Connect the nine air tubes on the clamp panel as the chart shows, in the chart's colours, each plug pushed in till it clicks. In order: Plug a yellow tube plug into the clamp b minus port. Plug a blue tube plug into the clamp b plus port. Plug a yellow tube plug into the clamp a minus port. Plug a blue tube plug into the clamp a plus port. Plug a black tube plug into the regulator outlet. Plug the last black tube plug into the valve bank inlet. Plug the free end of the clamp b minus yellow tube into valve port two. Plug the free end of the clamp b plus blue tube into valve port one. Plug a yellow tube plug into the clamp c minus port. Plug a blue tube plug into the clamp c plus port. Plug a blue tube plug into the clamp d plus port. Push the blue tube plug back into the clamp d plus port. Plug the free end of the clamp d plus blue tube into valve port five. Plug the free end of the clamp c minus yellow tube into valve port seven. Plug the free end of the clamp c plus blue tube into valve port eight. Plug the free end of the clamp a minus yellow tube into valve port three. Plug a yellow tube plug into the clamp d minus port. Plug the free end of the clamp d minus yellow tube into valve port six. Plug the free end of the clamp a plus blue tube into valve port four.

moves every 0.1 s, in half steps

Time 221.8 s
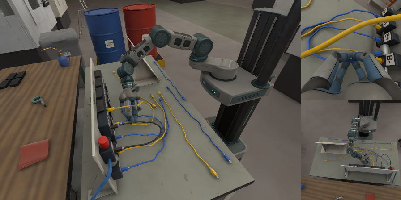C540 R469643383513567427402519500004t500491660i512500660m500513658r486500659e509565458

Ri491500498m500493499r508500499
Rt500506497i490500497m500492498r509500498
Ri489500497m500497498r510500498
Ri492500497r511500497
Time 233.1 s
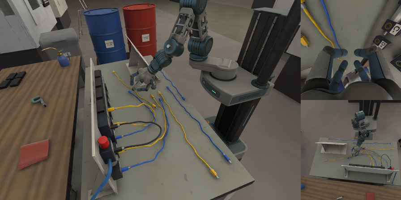C540 R470632439435574516429433522034t500474657i526500657m500526658r473500658e548527449

R494500501554448485500
R494502501555448483500
R494502499555448483500
R494502499553450482500
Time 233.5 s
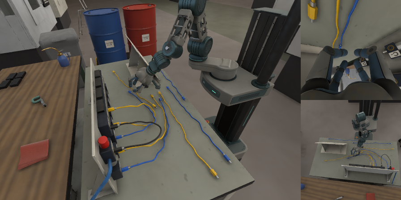C540 R469632439437574522423444468034t500474657i526500657m500526658r473500658e546528445

R492500498553450481500
R492500498554448479500
R492502498552448478500
R494502501550448478500
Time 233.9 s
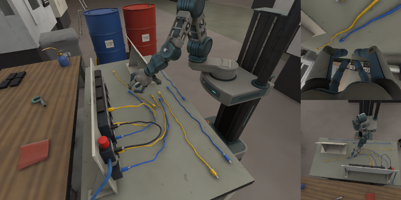C540 R468632438439574527438475426034t500474657i526500657m500526658r473500658e544529442

R494502501552448476500
R492500498552448476500
R493502496550450476500
R492502498549450473500
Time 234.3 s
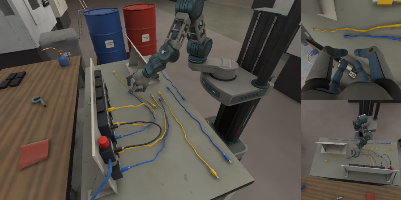C540 R466632438441574531465511407034t500474657i526500657m500526658r473500658e542530439

R490502500547452473500
R490502498537466477500
R488504498526482485500
R490502498514492491500
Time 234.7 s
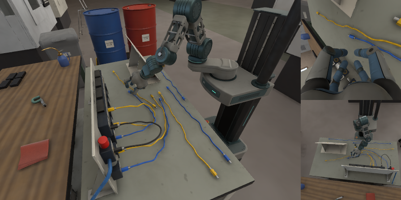C540 R464633438444575536497542409034t500474657i526500657m500526658r473500658e539532435

R496500501507496495500
R498498500504498499500
hold
hold
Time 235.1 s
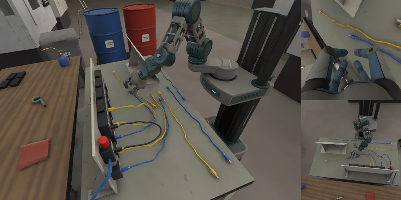C540 R463633438445574539501547412034t500474657i526500657m500526658r473500658e538533434

hold
hold
R492514521498506498500
R483528543497514495500
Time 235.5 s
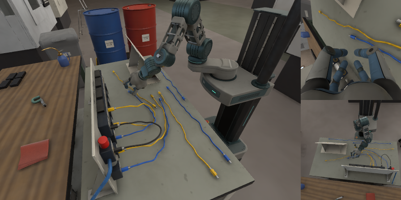C540 R463633438445574539501547412034t500474657i526500657m500526658r473500658e537534434

R477538563497522495500
R476538566496522497500
R477540559496518497500e464532523
R482540547496514497500
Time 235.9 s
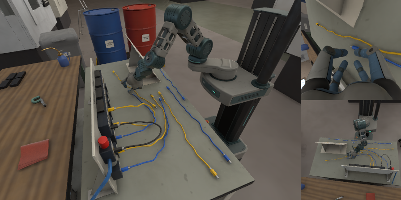C540 R458642452455577545489545412034t500474657i526500657m500526658r473500658e529539437

R488540530
R491538512500504500500
R497530505
R498522502
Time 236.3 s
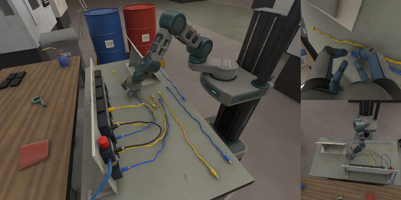C540 R456650457458578547485545412034t500474657i526500657m500526658r473500658e524545438

hold
R500504500
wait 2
R502502500t500505500i495500500m500495500r506500500
R502504500
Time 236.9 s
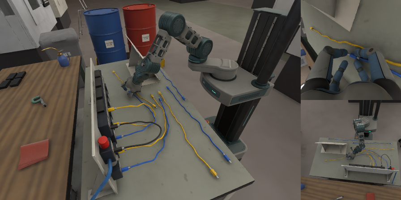C540 R456652457457578547485545412031t500475657i525500657m500525658r475500658e523546437

R500504500t500505500i495500500m500495500r506500500
Rt500505500i495500500m500495500r506500500
R498504500t500505500i501500500m500501500r506500500
Rt500505500i501500500m500501500r506500500
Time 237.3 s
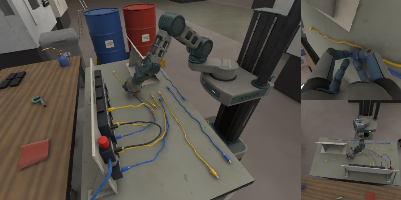C540 R456652457457578547485545412020t500482657i521500658m500521658r482500658e523546437

Rt500505500r506500500
R500502500t500505500m500501500r506500500
R500500500t500505500r506500500
Rt500505500r506500499
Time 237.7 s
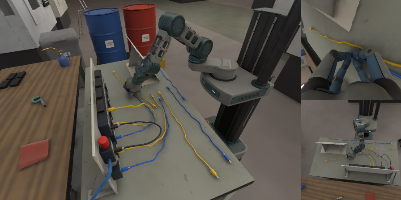C540 R456652457457578547485545412015t500488658i522500657m500521657r489500658e523546437

R500500500t500506500r506500499
Rt500502499i498500499m500498499r504500498
Rt500505496i494500497m500493497r508500495
R500498500t500508494i488500494m500488494r514500491
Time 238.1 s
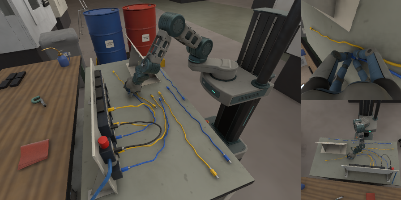C540 R456652457458578547485545412013t500489658i521500657m500521657r490500658e523546437

R500492500t500512493i483500492m500483492r519500489
R500488500t500511494
R500482500
R500474500
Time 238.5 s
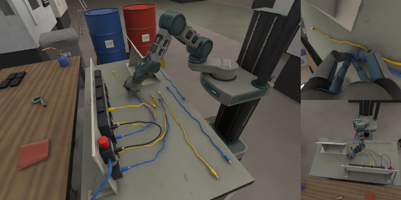C540 R456651457457578547485545412009t500490657i520500656m500519656r491500658e524545438

R500468500
R500470500
R500480500
hold
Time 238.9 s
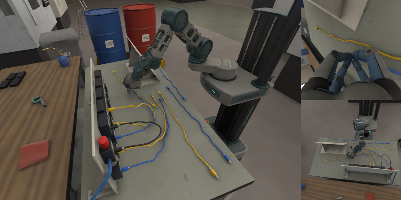C540 R456645457457578546485545412009t500490657i520500656m500519656r491500658e526541439

hold
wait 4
R500502500
R500514500
R500526500
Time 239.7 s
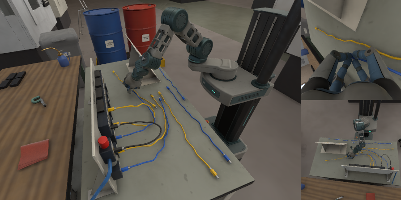C540 R456645457457578547485545412009t500490657i520500656m500519656r491500658e526542439

R500532500
R500532500
hold
R500506498
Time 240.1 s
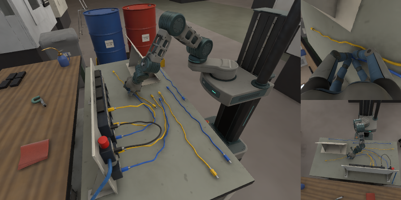C540 R456651457458578547485545412009t500490657i520500656m500519656r491500658e523545437

hold
hold
R500500500
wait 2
Rt500507496i488500495m500489495r512500492
Rt500496499i497500498m500497498r499500497
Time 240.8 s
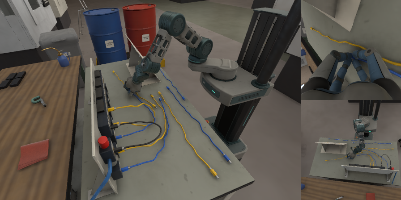C540 R456651457457578547485545412010t500490657i520500657m500519656r491500658e523545437

Rt500486500i505500500m500505500r486500499
Rt500485501i506500501m500507501r483500501
Ri506500501m500507501r486500501
Rm500504501
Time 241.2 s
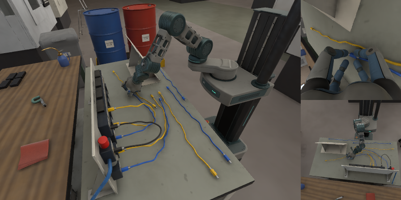C540 R456651457457578547485545412031t500475657i525500657m500525657r476500657e523545437

Ri501500500
hold
R500484500
R500464498m500499500
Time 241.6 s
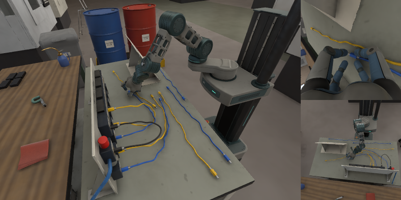C540 R456650457457578547485545412034t500474658i527500657m500527658r474500657e524544438

R507450485500494502500
R515450468502488502500
R523454450504484503500
R528460434504480503500
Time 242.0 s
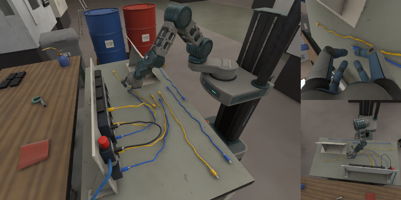C540 R459640450453576544491545411033t500474658i527500657m500526658r474500657e531537437

R530466437504480503500
R525474450504484503500
R515484468504490503500
R506492483
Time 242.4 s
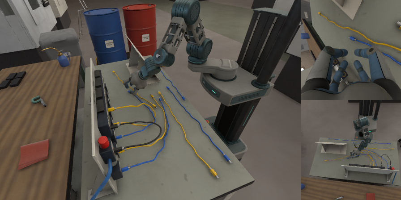C540 R464634440446574540501547412033t500474658i527500657m500526658r474500657e538533434

R502496490500498500500
hold
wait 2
R500500500
hold
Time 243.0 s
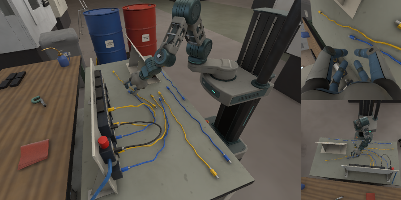C540 R464634438446574539501547412033t500474658i527500657m500526658r474500657e538533434

hold
R492512521498508498500
R480524545498516498500
R472536564496522497500
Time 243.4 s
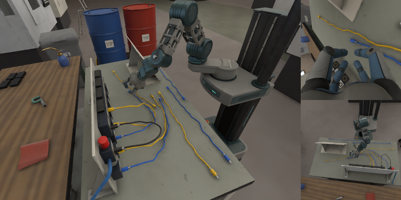C540 R461637444450575542495547412033t500474658i527500657m500526658r474500657e535535434

R472538566495522497500
R475538560497520495500
R480538549498516498500
R486540530498508500500
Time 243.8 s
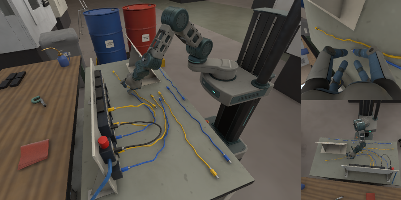C540 R457645456458577547484545412033t500474658i527500657m500526658r474500657e527541437

R493538515e482526506
R497530505500500500500
R500522502
R498512500
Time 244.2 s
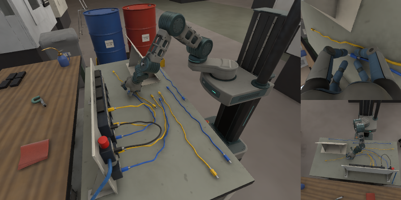C540 R456651457458578547484545412033t500474658i527500657m500526658r474500657e523545438

R500504500
hold
hold
hold
R500502500t500506500i495500500m500495500r504500500
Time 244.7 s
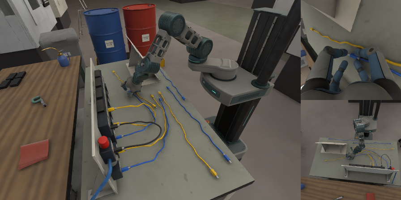C540 R456652457458578547484545412032t500474658i526500657m500526658r474500657e523546437

R500504500
Rt500506500i495500500m500495500r504500500
R500502500t500506500i495500500m500495500r505500500
R500502500t500506500i501500500m500500499
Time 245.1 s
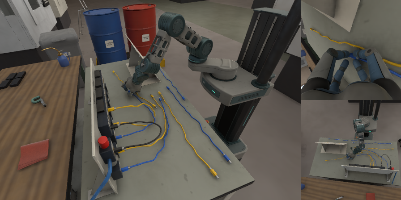C540 R456652457458578547484545412019t500483658i521500658m500521658r479500657e523546437

R500504500t500506500i501500500m500501500r505500501
R500502500t500506499r505500500
Rt500506500r505500500
R500500500t500505500r506500500
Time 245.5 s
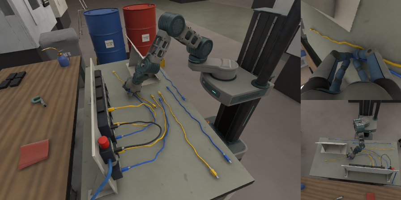C540 R456652457458577547484545412012t500490658i522500657m500522658r485500658e523546437

Rt500505500r505500500
R500500500r506500500
Rr507500499
R500498500r508500499
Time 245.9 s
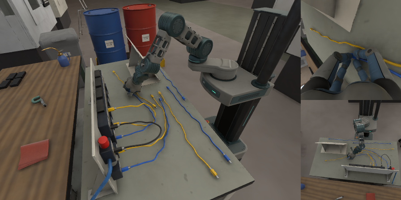C540 R456652457458578547484545412011t500492659i522500658m500522658r487500660e523546437

Rt500505497i495500498m500495498r507500496
R500494500t500509495i489500495m500489495r513500492
R500488500t500512493i484500492m500483492r518500488
R500480500t500512493i484500492m500484492r519500488
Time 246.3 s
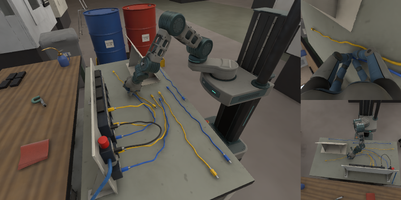C540 R456650457458578547484545412006t500494657i520500656m500519657r488500658e523545438

R500474500
R500470500
R500470500i486500493
R500480500
